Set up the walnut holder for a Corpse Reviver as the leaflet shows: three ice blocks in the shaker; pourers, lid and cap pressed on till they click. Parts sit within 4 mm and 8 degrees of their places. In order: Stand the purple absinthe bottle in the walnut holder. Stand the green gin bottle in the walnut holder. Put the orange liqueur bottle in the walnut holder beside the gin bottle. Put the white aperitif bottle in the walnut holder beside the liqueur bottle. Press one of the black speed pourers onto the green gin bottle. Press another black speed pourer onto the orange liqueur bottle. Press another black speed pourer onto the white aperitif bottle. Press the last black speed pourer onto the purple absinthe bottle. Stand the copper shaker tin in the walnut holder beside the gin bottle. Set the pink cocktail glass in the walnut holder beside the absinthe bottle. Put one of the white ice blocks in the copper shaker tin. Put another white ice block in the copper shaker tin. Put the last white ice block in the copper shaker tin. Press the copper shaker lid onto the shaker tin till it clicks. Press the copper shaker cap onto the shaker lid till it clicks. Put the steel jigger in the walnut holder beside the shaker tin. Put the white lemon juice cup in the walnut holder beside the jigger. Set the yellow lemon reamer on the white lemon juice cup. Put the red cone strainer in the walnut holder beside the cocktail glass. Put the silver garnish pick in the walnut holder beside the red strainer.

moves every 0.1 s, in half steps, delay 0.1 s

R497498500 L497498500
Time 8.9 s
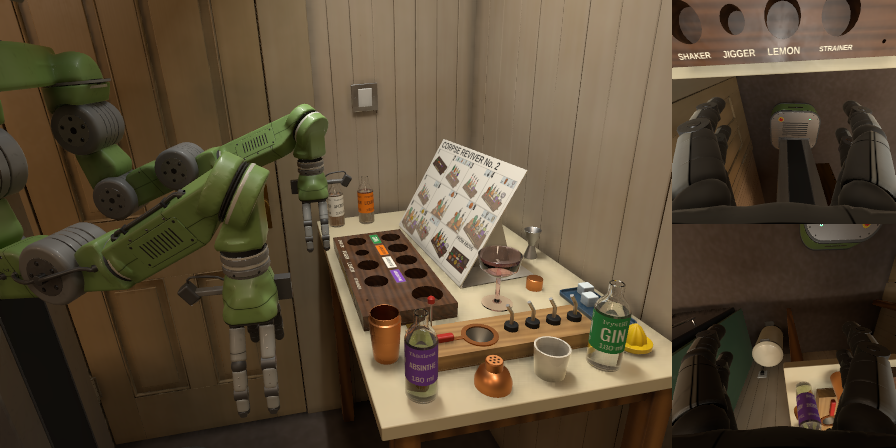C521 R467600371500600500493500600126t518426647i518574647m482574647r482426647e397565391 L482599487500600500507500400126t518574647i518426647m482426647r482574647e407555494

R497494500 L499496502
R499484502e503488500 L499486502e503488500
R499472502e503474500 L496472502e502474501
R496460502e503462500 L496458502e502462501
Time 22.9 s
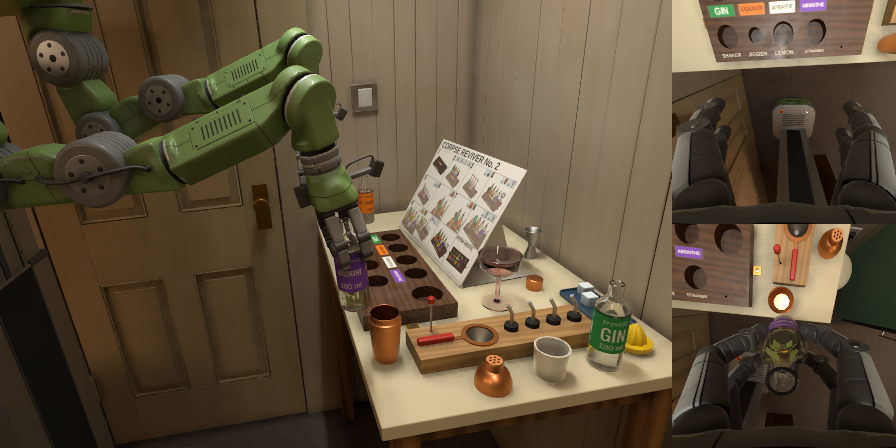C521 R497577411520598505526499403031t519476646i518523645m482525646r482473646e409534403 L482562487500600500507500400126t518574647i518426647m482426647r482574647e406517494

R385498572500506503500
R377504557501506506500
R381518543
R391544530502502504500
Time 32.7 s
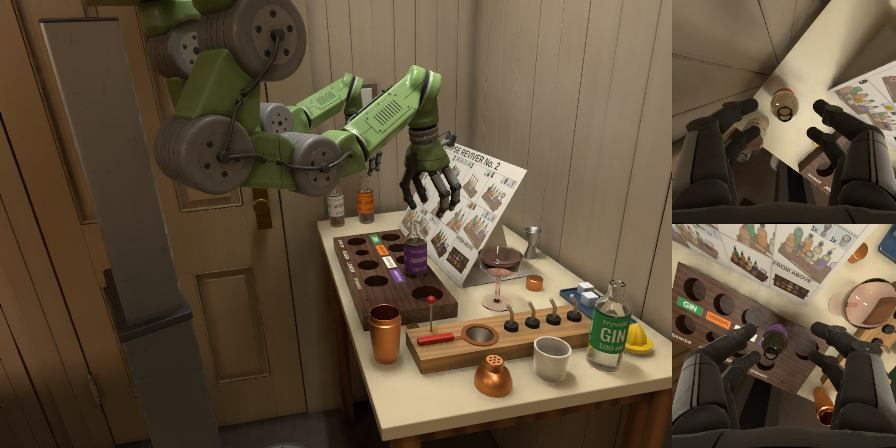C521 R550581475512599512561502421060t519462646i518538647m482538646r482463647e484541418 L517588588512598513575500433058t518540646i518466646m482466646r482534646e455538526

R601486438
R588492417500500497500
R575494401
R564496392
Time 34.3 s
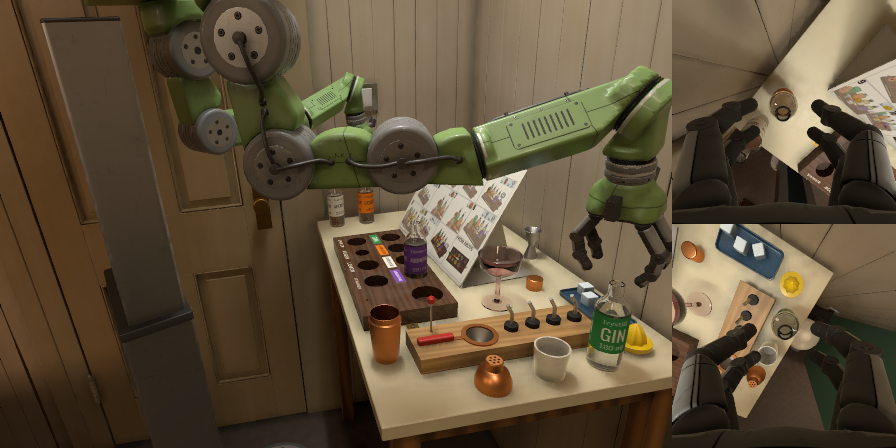C521 R604587397513599511562501421060t519462646i518538647m482538646r482463647e520537400 L517588587511598513575500433060t518538647i518462647m482462647r482538647e455538525

R498502499
hold
hold
hold
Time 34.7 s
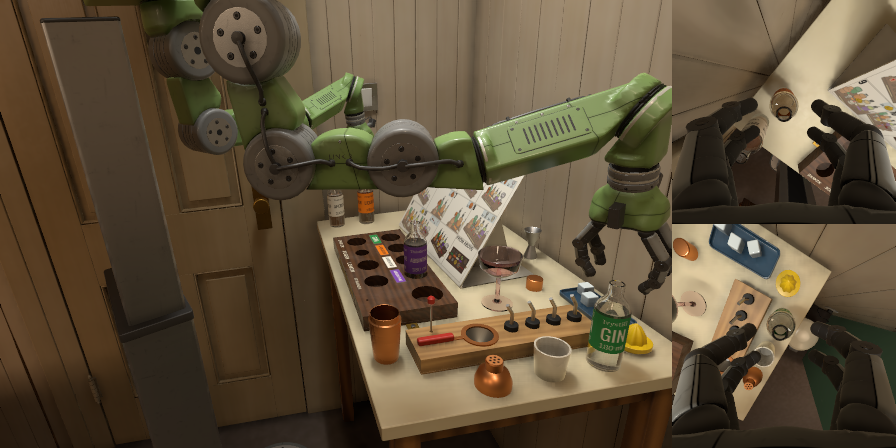C521 R604588397513599511562500421060t519462646i518538647m482538646r482463647e520537400 L517588587511598513575500433060t518538647i518462647m482462647r482538647e455538526

hold
R499498502 L497498497
hold
hold
R498500506 L497498500
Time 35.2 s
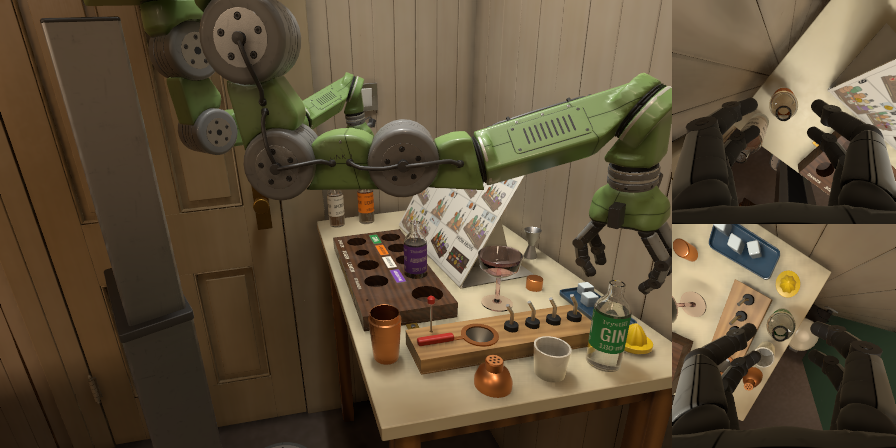C521 R605588397513599511562500421060t519462646i518538647m482538646r482463647e520537401 L517588587511598513575500433060t518538647i518462647m482462647r482538647e455538525

R500506513501500498500
R501516511 L497498500
R499524507
R499536504
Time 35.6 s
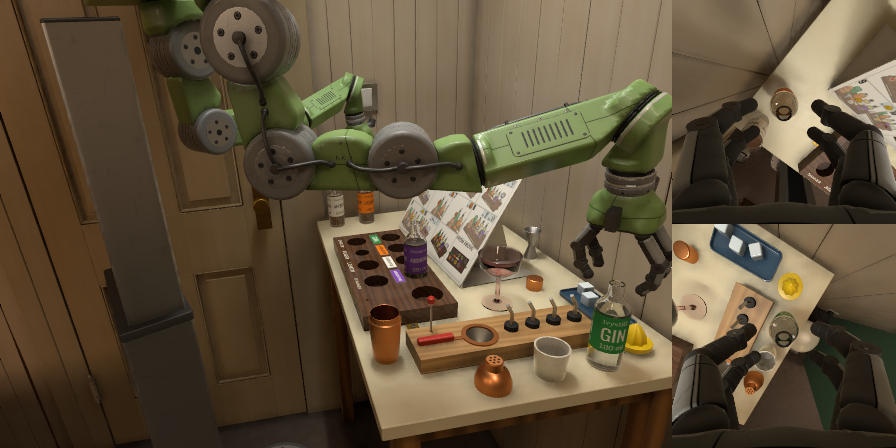C521 R605591399514598511562500421060t519462646i518538647m482538646r482463647e520539401 L517587587511598513575500433060t518538647i518462647m482462647r482538647e455538525

R497548500
R497552500
R497550500
R497544500
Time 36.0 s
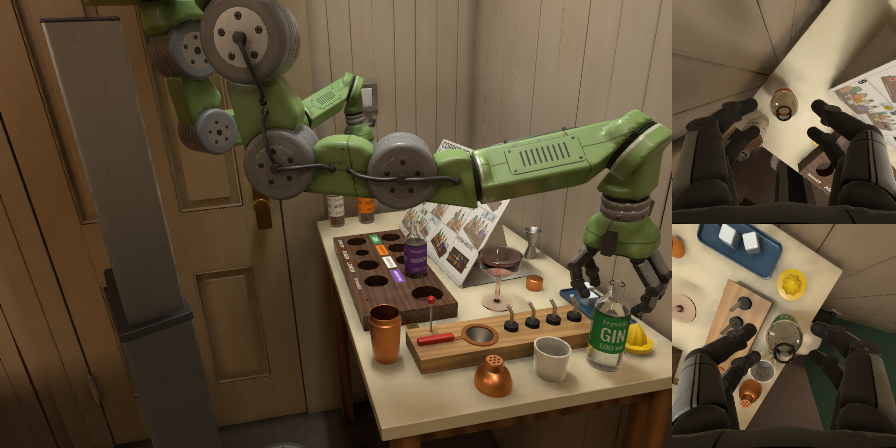C521 R605601400514598511562500421060t519462646i518538647m482538646r482463647e520542401 L517587587511598513575500433060t518538647i518462647m482462647r482538647e455538525

R497538500t500503500i500497500m500497500r500503500
R497526500t500508500i500491500m500492500r500508500
R497516500t500512500i500488500m500488500r500512500
Rt500511500i500489500m500488500r500511500
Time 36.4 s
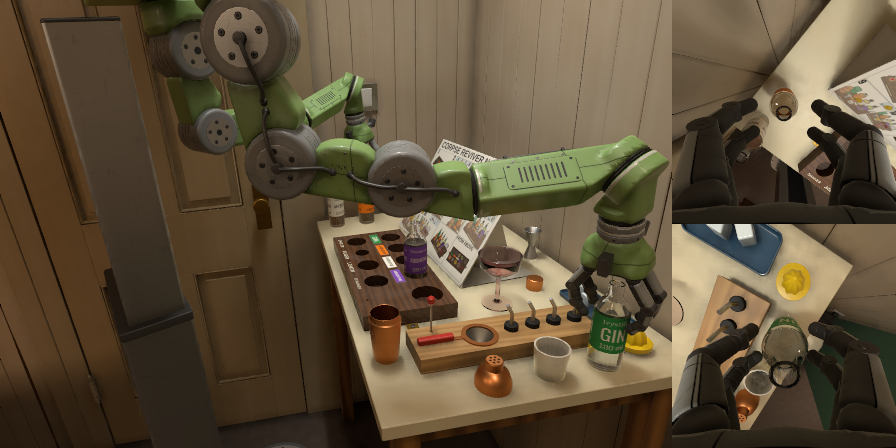C521 R605609400514598511562500421047t519469647i518531647m482532646r482468647e519545401 L517587587511598513575500433060t518538647i518462647m482462647r482538647e455538525

Rt500505499i500493498m500493499r500507499
Rt500509497i500486495m500486496r500514496
Rt500512496i500480493m500479493r500521493
R497498500t500509497i500486496m500484495r500517495
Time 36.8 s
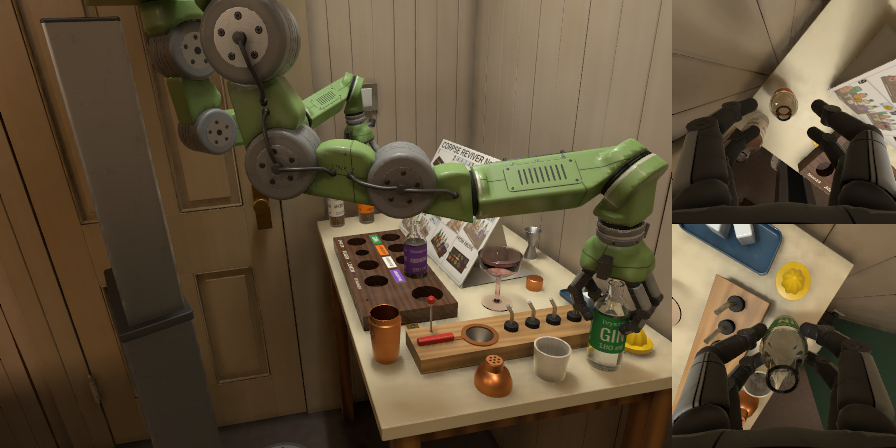C521 R605609400514598511562500421034t519475646i518525646m482527646r482473646e519545401 L517587587511598513575500433060t518538647i518462647m482462647r482538647e455538525

R497494500m500485496
R496476499
R496454502
R493422515500496500500t499510497i500484495m500483495r500519494
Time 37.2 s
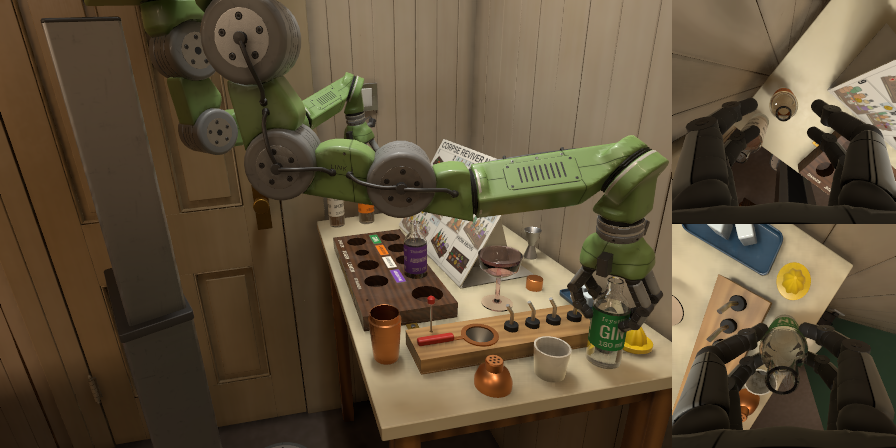C521 R605605400514598511562500421033t519476645i518524646m482526646r482474646e519544402 L517587587511598513575500433060t518538647i518462647m482462647r482538647e455538525

R484400533500492500500t499509498i500486496m500484496r500517495
R472396557502486501500t500510497i500483495m500481494r500520493
R463404578502478501500t500512496i500481494m500479493r500522492
R456418593500472503500t500513495i500480493m500478492r500523491e485474531
